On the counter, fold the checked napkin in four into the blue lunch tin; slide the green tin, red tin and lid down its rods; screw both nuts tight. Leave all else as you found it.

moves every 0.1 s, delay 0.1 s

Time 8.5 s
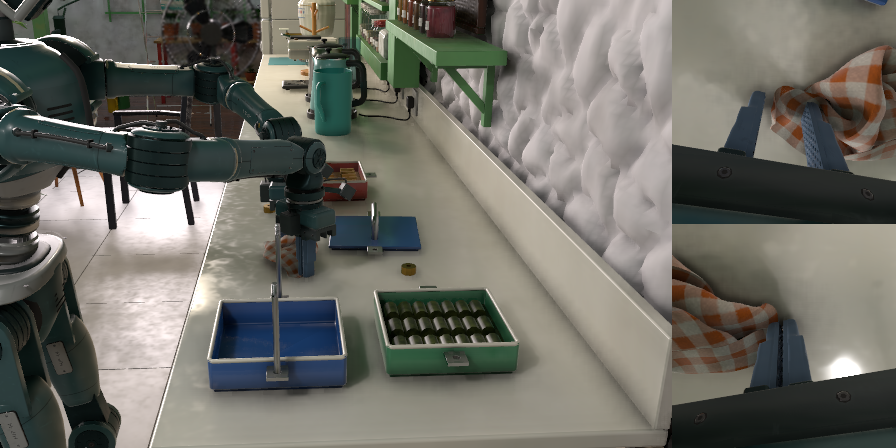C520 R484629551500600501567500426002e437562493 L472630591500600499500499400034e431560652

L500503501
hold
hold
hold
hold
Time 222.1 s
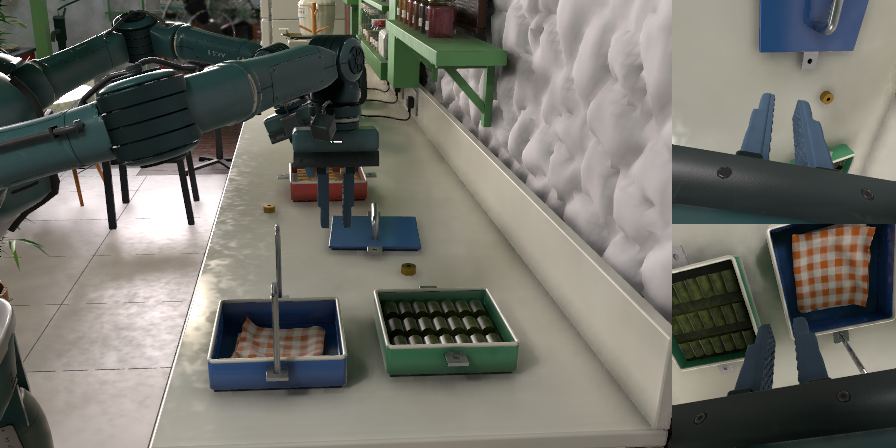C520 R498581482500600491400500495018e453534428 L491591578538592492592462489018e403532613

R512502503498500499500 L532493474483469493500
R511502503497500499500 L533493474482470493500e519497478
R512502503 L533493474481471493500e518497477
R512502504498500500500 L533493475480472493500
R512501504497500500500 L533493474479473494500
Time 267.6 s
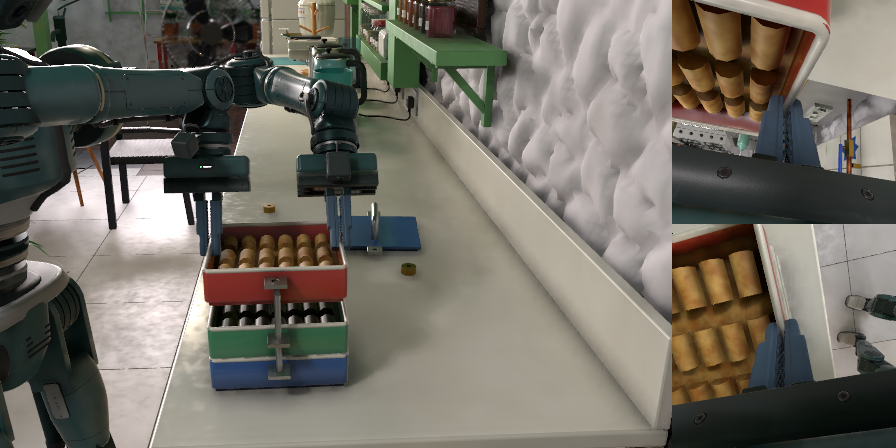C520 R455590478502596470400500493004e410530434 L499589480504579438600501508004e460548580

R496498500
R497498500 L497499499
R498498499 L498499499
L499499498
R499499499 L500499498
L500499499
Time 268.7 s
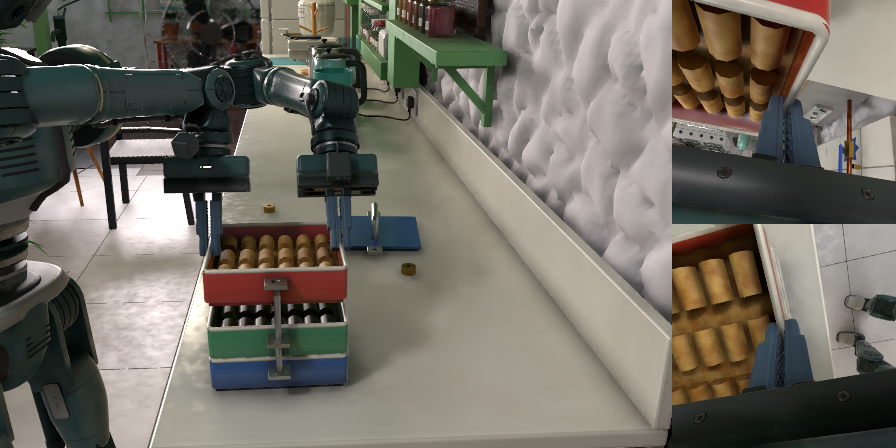C520 R455590478502596471400500493004e410531434 L499589480504579438600501507004e460548579

R498500502499501500500e500496502
hold
R498498501500501500500 L498499500
hold
R498500501 L498500499
R498507501 L498507500
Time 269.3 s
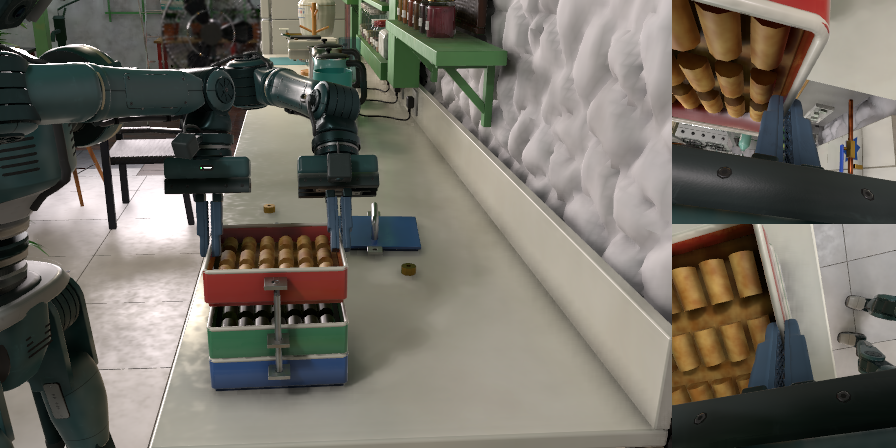C520 R455590478502595470400500494004e410530434 L499590480503578438600501507004e460549579

R498514502 L498514500
R498516502 L498517500
R498514502 L498515501501500500500
R497512502 L498513501
R497511502 L498512501
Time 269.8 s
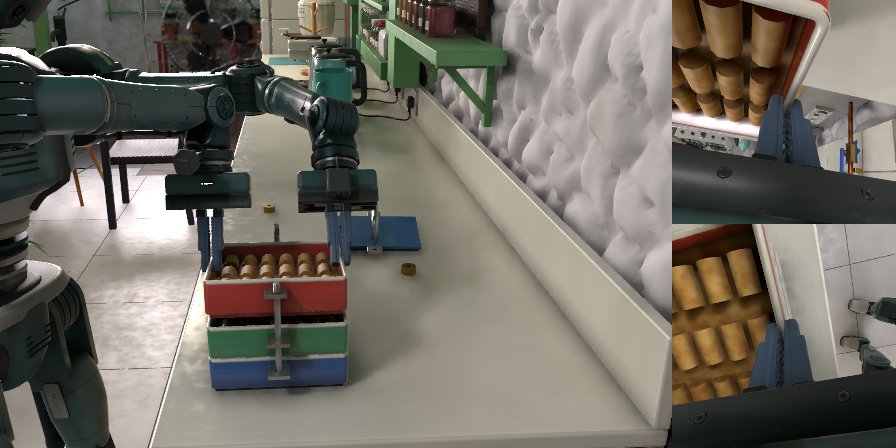C520 R455596478503595468400501494004e411532435 L499595480504578437600500507004e460552580

L498512501
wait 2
R498505501501500500500 L498506500501500500500
R498500499500500500500 L499500499500500500500
R498499499 L499499499
hold
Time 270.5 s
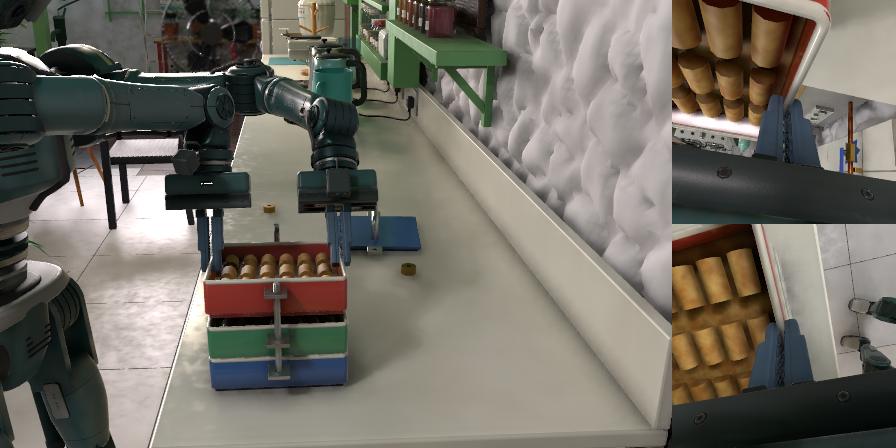C520 R455596478503595468400501494004e411532435 L499595480504578437600500507004e460552580

hold
R498497500502500500500 L499497500502499500500
R498495500503500500500 L499496500503499500500
R499494500504500500500 L499495500504499500500
R499494500504500500500 L499495500504499500500
R499494500504500499500 L499494501504499500500
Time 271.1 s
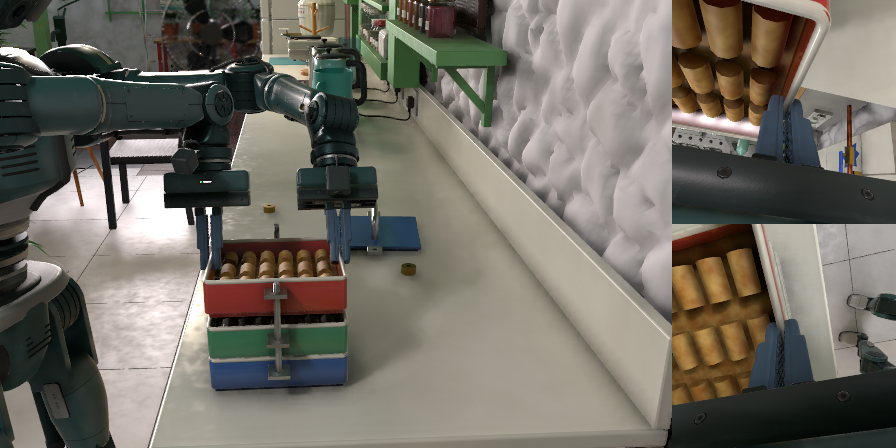C520 R455595478503596472400501493004e410532433 L499594480504580440600500507004e460550578

R499494500504500499500 L499495501503499500500
L499496501502499500500
hold
hold
hold
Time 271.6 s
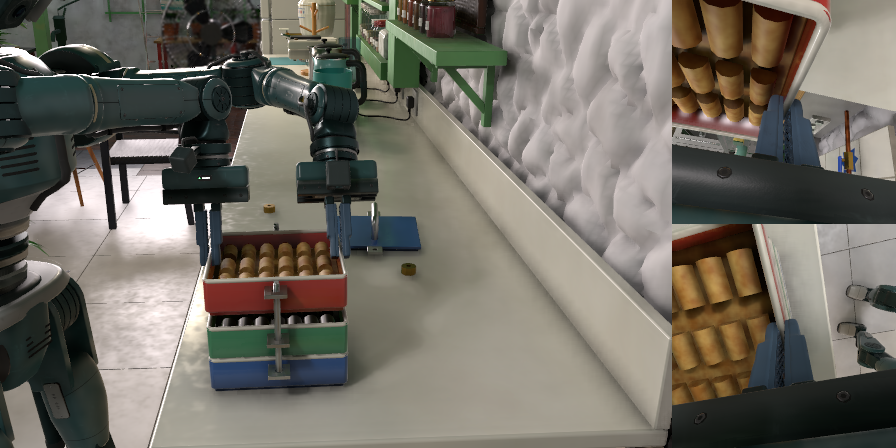C520 R455593478503597476400501493004e409533431 L499592480504583444600500508004e459548576

R499499499 L499500500
R499499499500500500500 L499501498
R499501498 L499503498
R499503499 L499504499
R499505499 L499505499
R499506499 L499507499500500501500
R499507499 L499509499
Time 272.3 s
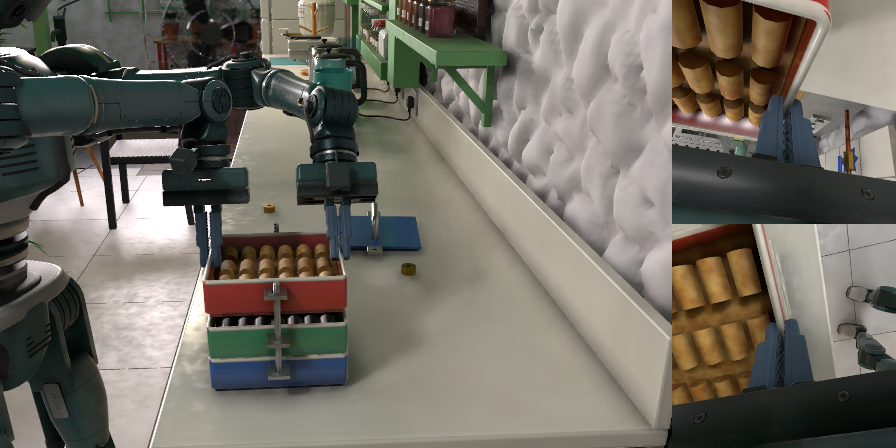C520 R455594478503597475400501493004e409533431 L499593480504582443600500508004e459549576

R499507499 L499509499
R499506499
R499504498 L499505498
hold
hold
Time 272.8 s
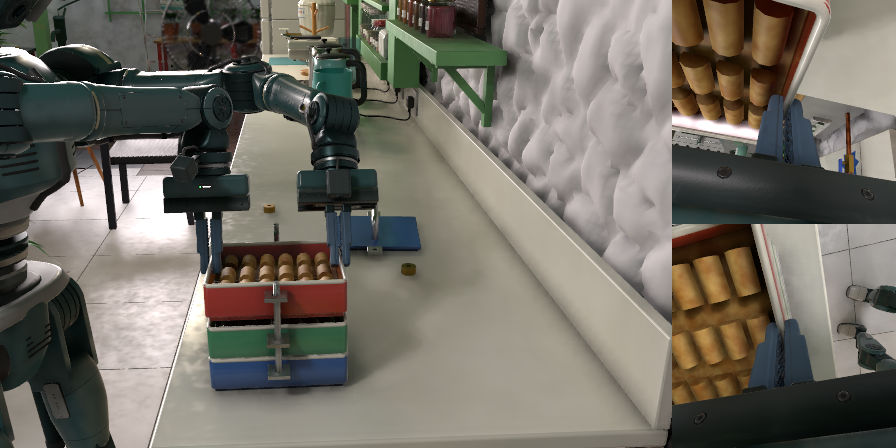C520 R455597478502597477400501493004e409534430 L499596480503583444600501507004e459550575

R499500499500500500500 L499500499500500500500
R498501499501500500500 L499502499502500500500
R498503499502500500500 L499503499
R498503499502500500500 L499504499502500500500
R498504499502500499500 L499504499502500500500
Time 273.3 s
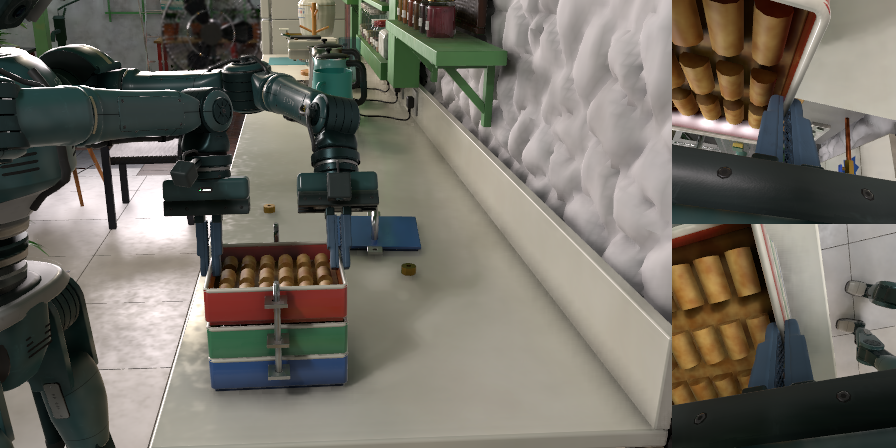C520 R455597478502598480400501493004e408535429 L499596480503584446600501507004e459550574

R498505499 L499505499
R498505499501500500500
L499505499501500500500
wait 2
R499502498 L499503499
R499500498502501500500 L499501499502500501500
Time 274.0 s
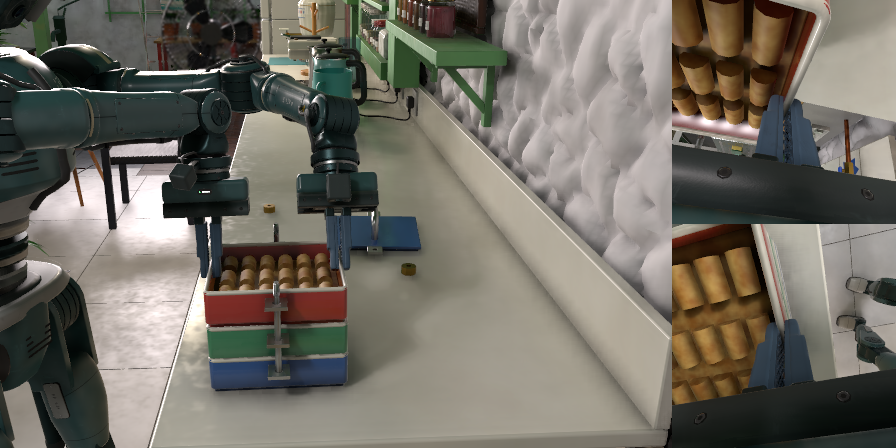C520 R455598478503598481400502493004e408536429 L499597480503585447600501507004e459549573

R499499499 L499500499
hold
L500501500
R499500500 L500501501
R499501500 L500502501
R499502500 L500504501
R499503500
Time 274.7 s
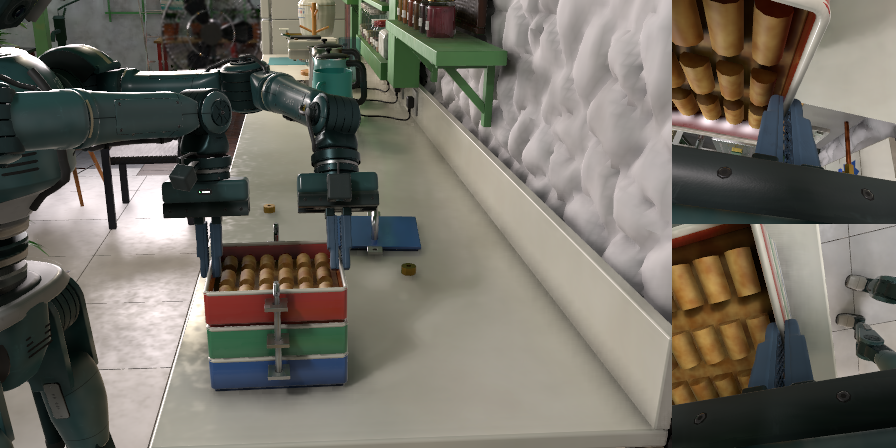C520 R455598478502598482400501493004e408536428 L499597480503585448600501507004e459549573

R500502499500500500500
L500501500
hold
hold
R499500499 L499500499
R498500498 L499500498
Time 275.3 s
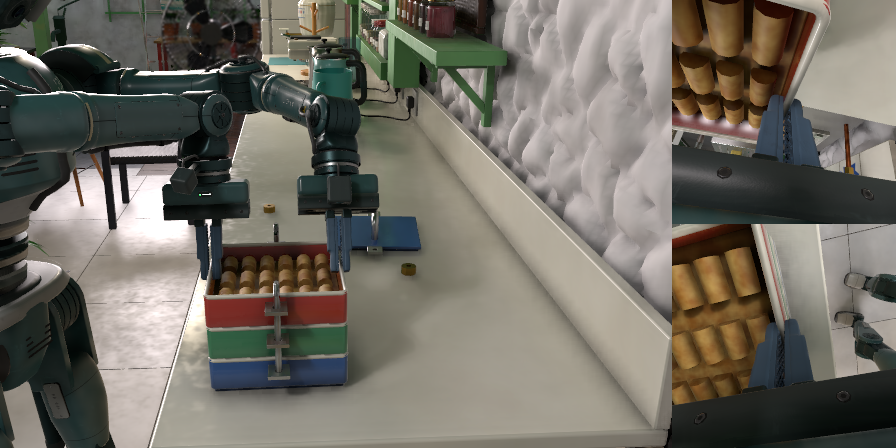C520 R455598478502599484400501493004e408536428 L499598480503586449600501507004e459549572

hold
R498501498 L499501499498499500500
R498502499497500499500 L499502499
L499502500498500500500
L499503500498500500500
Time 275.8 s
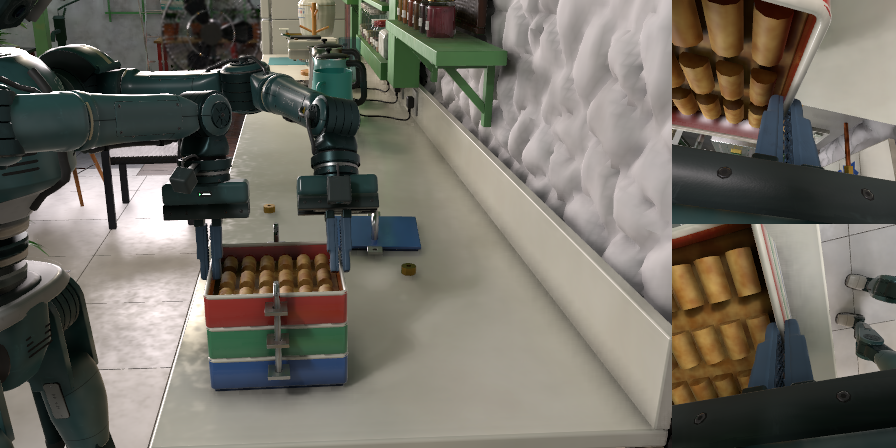C520 R455598478503598482400501493004e408536428 L499598480503586449600501508004e459550572

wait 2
L499502499
R499501498 L499501499
R498501498498500500500
L499501499499499500500
R498501497
L498500500
L499500499
R499501498 L499501499500500500500
R499501498499501500500
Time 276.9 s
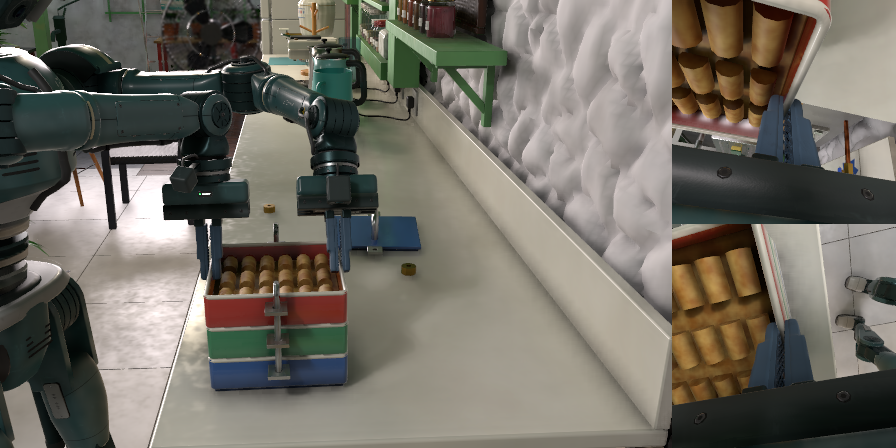C520 R455598478502598482400501493004e408536428 L499598480503585447600501508004e459550574

R499501499 L500500498500501500500
R500501499499502499500
L500501498
R499501499499501499500
R499502499 L499502499500500500500
R499502499499500500500
hold
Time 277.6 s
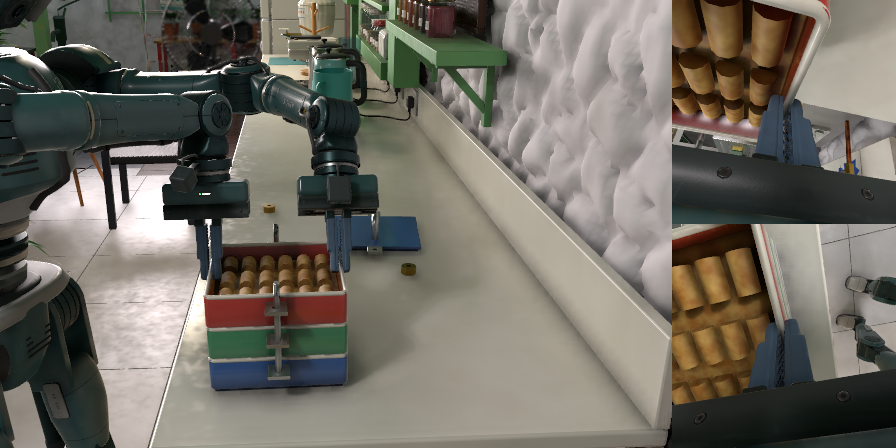C520 R455598478502598482400501493004e408536429 L499598480503585447600501507004e459550573

hold
R499503499499500500511 L499503499500500500511
hold
L500502499
hold
R503500499 L497500498
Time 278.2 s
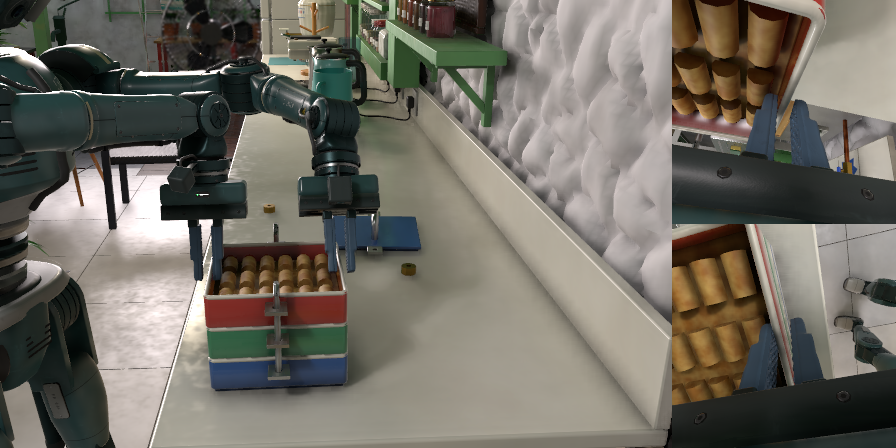C520 R454598477502598481400500493014e408536429 L500598480504585447600500508014e459550573

R503489500 L497489498
R503476500e496485502 L497476498
R500468500 L499467500
R499467500 L499466501
R500467500 L500467500
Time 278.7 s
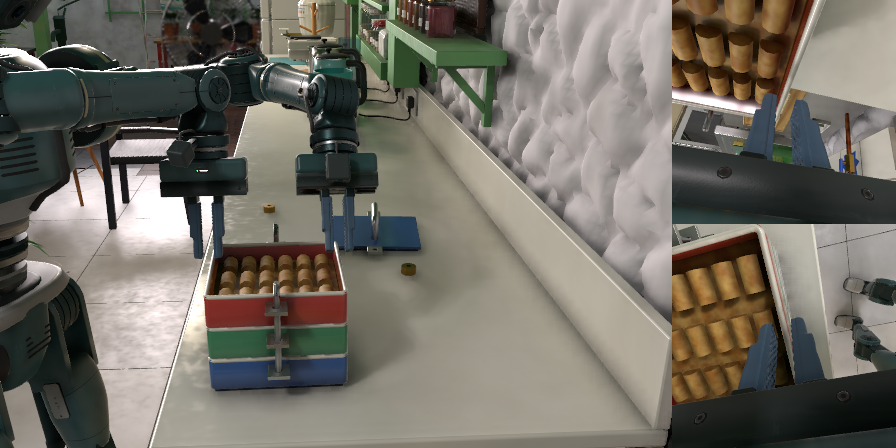C520 R455589477502598481400501493015e407532429 L499588480503585447600501507015e459546573

R501470500 L501471500
R500481501 L501481500
L500493500
hold
hold
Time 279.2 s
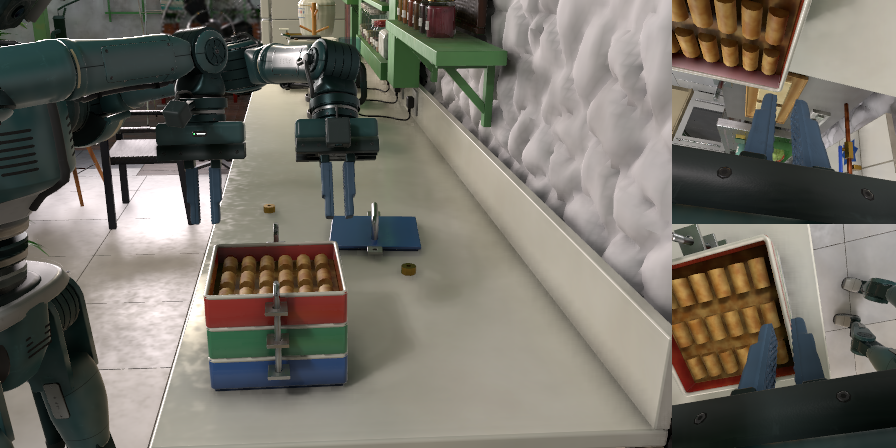C520 R454578477502598481400501493015e405527430 L499578480503585447600501507015e458541571

hold
hold
R501501500 L501501501
hold
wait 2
R502498492503515498540 L502501518502501500540e501495515
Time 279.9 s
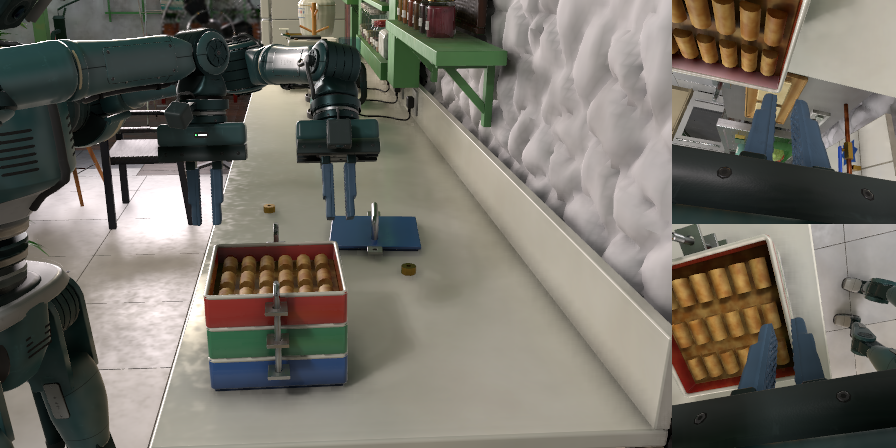C520 R455579477502598481400501493015e406527430 L499578480503585447600501507015e458541572

R503497485506530496540 L505501536503501500540
R504496481508537495540 L508501546504501500540
R504496482508537495540 L507502545504501500532
R504496481507537496540e486499487 L507502544504501500500
R504496481507537496540 L507501544504501500500
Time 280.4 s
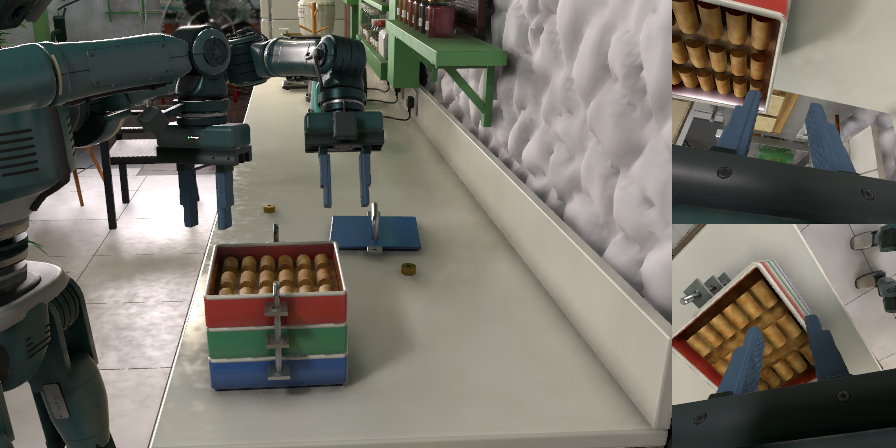C520 R456577471501599490409505540042e401528425 L501579497503587451600500506046e459539585

R505496482507537496540 L506501544504501501500
R505496482507537497540 L506502544504502501500
R504496481507536499540 L507502543504502500500
R504496481508536499500 L507502543504501500500
R504496482508537500500 L507501544504501500500
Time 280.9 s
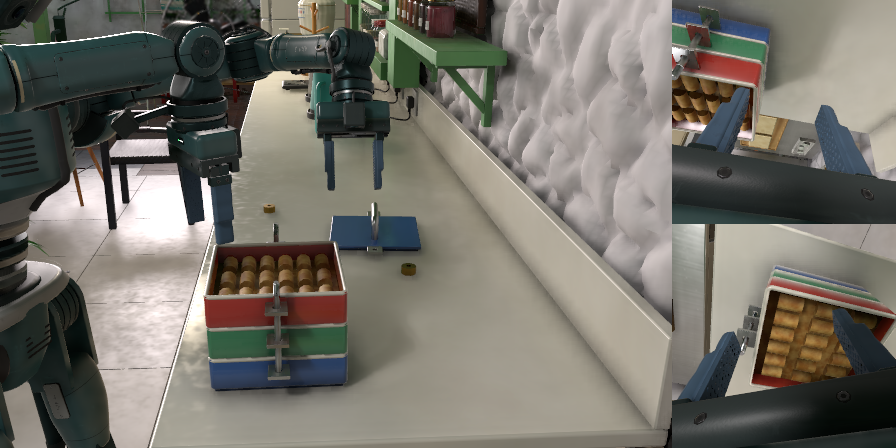C520 R459575461504600502454500589087e394528419 L505579520502590457600500503060e457540601

R504496482508537502500e490499493 L507501544504501500500
R505496482508536503500e491498495 L507501544504501500500
R505496482509536503500 L507502544504501501500
R504496481509536503500 L506502544504501501500
R505495481508536504500 L506501544504501500500e492498519
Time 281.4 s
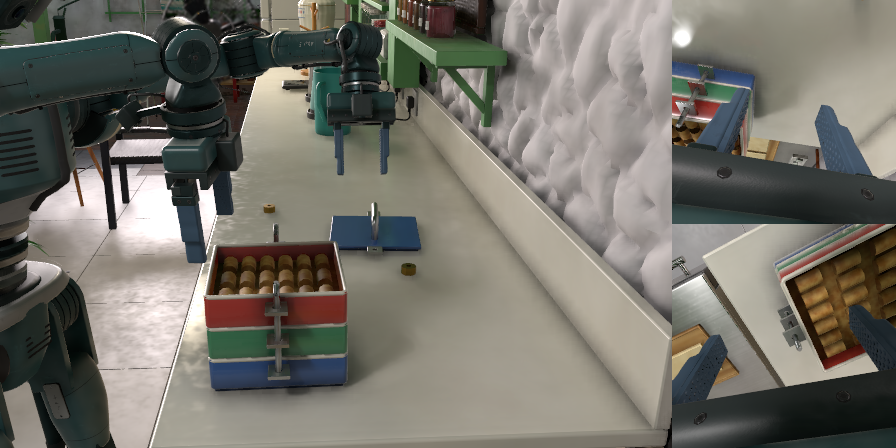C520 R461573451506599514519485597109e389529415 L509580543501593463600500501060e454541613

R505495481508536505500 L507501544504501500500
R504495482509536507500 L507501544504501500500
R504496482509535508500 L507502544504501500500
R504496481509535508500 L507501544504501500500
R504496481510535509500 L507501544504501500500
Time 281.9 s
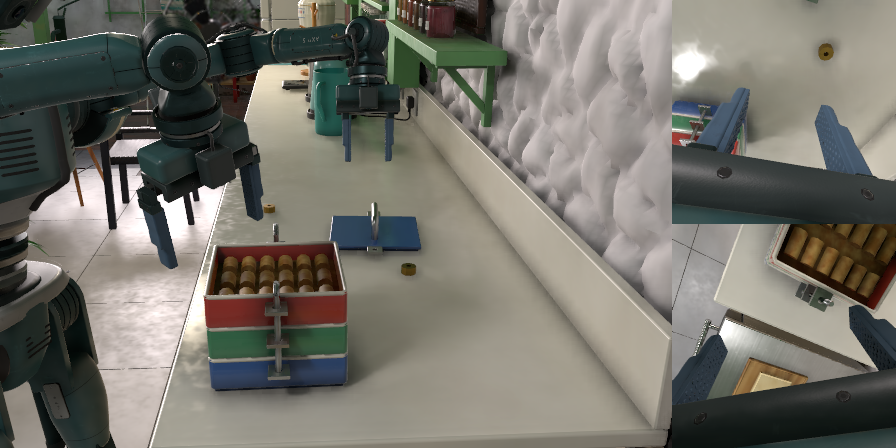C520 R464570442508596526576477561109e387530413 L512581566500595470600500499060e450541622

R504496482510535510500 L506501543504502500500
R505496482510534511500e500499501 L506502544504502501500
R505495482510534511500e501496502 L507502544504501501500
R505495482510534511500 L507501544505501500500
R505496483510532510500 L506501541504501500500
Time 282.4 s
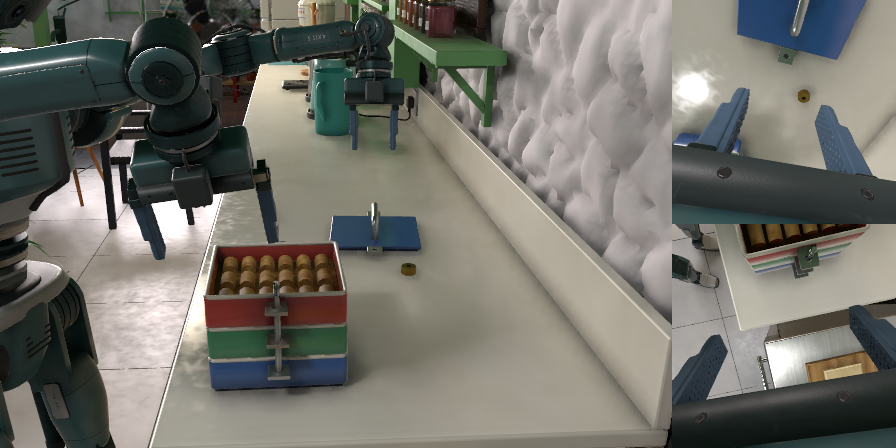C520 R466568432510592537599489500109e386530413 L515582589499597476600501497060e447542627

R503498488506521506500 L504501526
L502501509501500500500
hold
hold
hold
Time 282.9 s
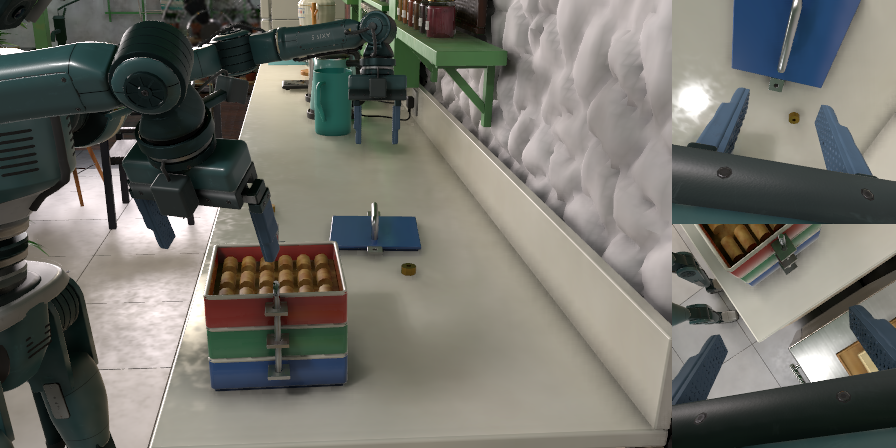C520 R467567427514590542595500469109e386530412 L517582600498598479600501496060e446542628

hold
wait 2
L500517499500500500490
L500535500
L500545501e497513507
L500544501
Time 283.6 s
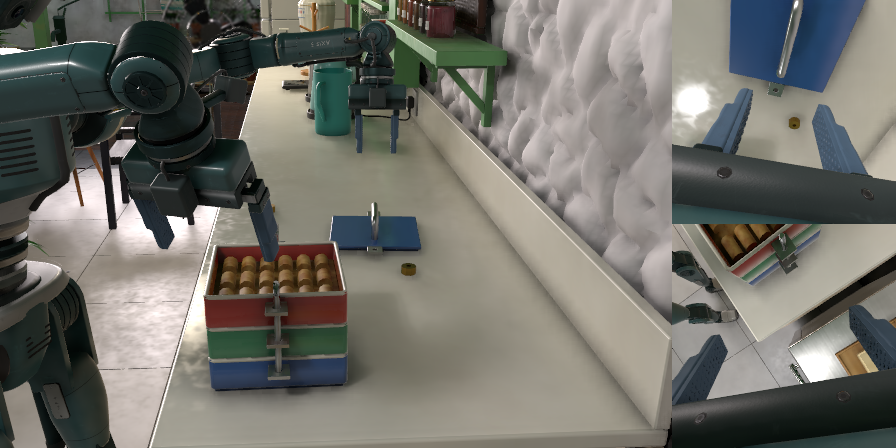C520 R467567427514590542595500469109e386530412 L517589600498598480600501496050e446545629

L499543500
L499541500
L500526500
hold
hold
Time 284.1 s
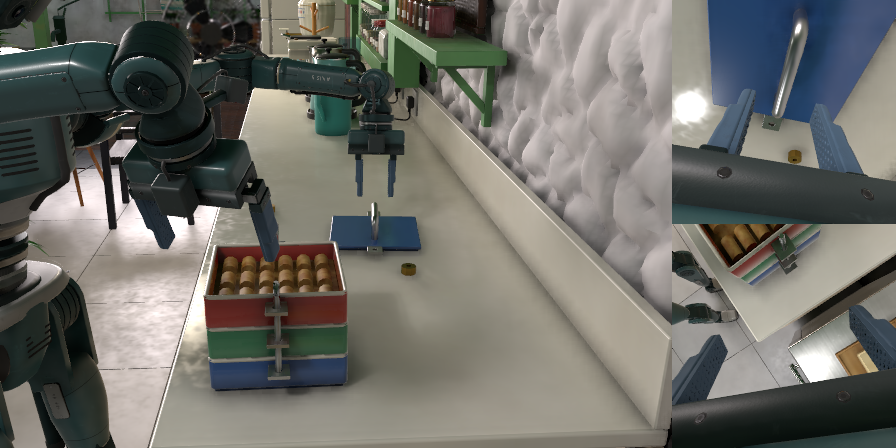C520 R467567427514590542595500469109e386530412 L517609600498598479600501496050e446551631

hold
hold
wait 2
L500500501
hold
hold
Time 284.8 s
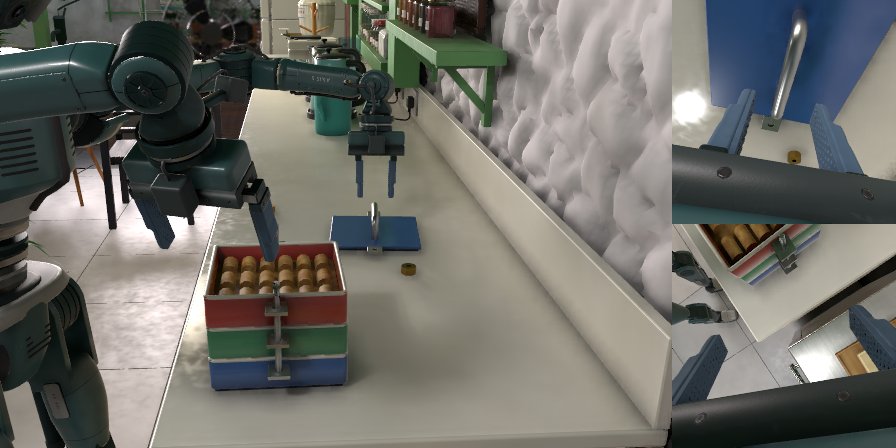C520 R467567427514590542595500469109e386530412 L517609600499598479600501496050e446551631

hold
L499510500500500500490
L499520500
L499523500
L500520500
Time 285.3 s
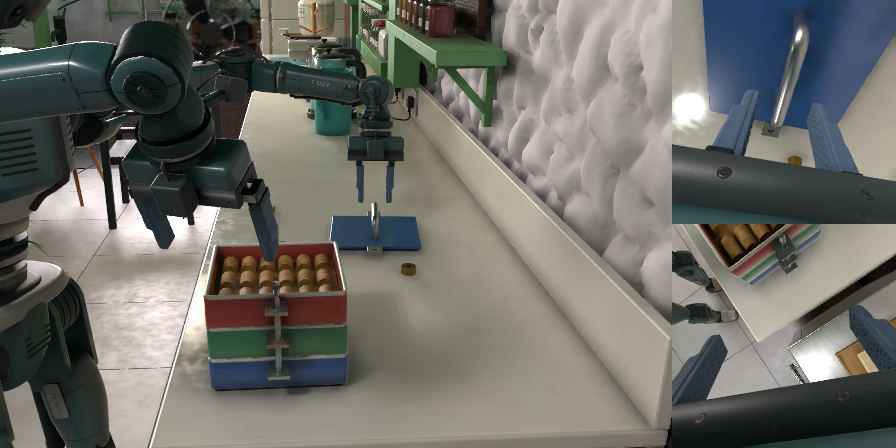C520 R467567427514590542595500469109e386530412 L517613600498598479600501496040e446553631

L500518499
L500516500
L500509500
L500503500
hold
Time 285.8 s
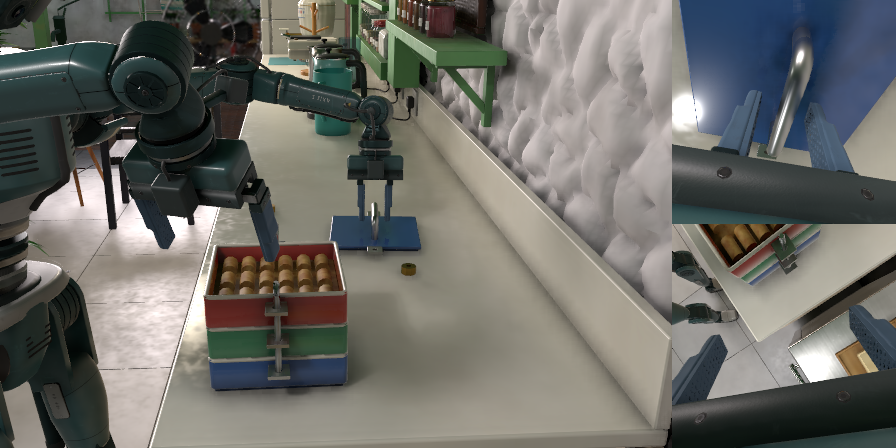C520 R467567427514590542595500469109e386530412 L517622600498598479600501496040e446556631

L500500500500500500460
hold
hold
hold
hold
hold
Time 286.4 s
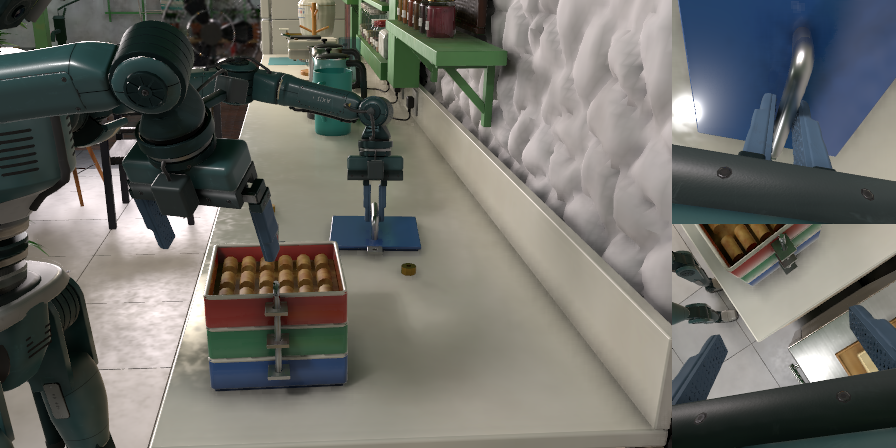C520 R467567427514590542595500469109e386530412 L517622600499598479600501496014e446556631

hold
hold
L500489500
L500477500
L500464500
L499458499
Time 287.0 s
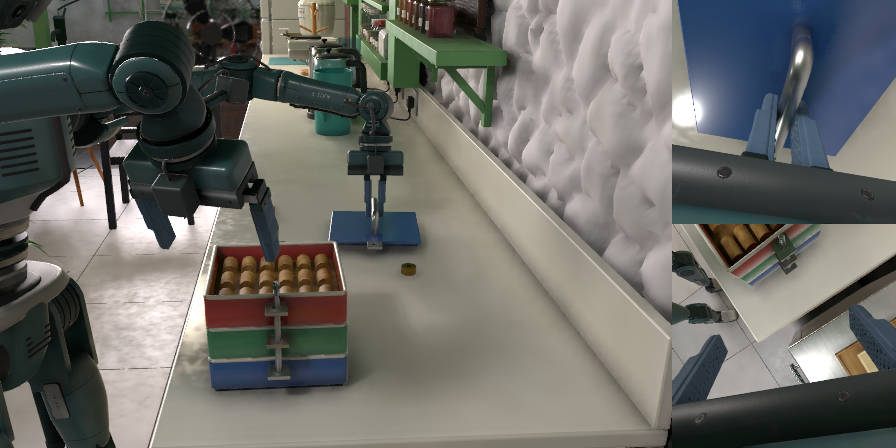C520 R467567427514590542595500469109e386530412 L517618600498598479600501496013e446555631

L498457493
L496460484
L492466473
L488471465500499500500e501485496
L486474459
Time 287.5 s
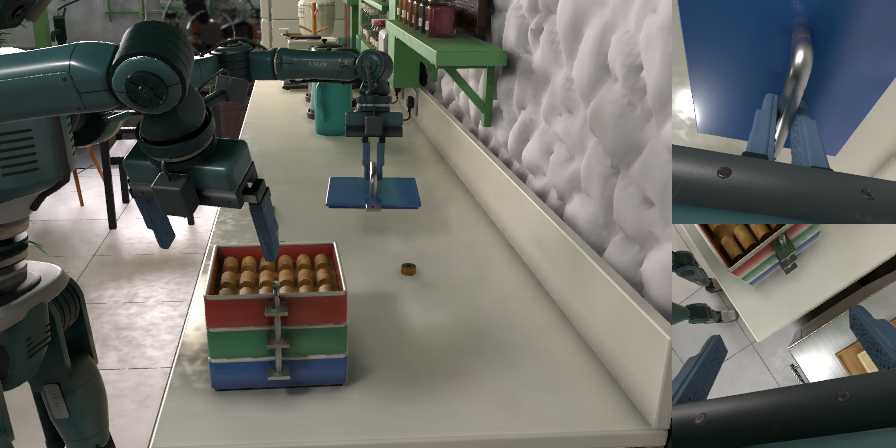C520 R467567427514590542595500469109e386530412 L515598594499598479600500496013e446548631

R500499500 L486475458500499500500
L486477456500499500500
L486479455500498500500
L485483455
L485486454499499500500
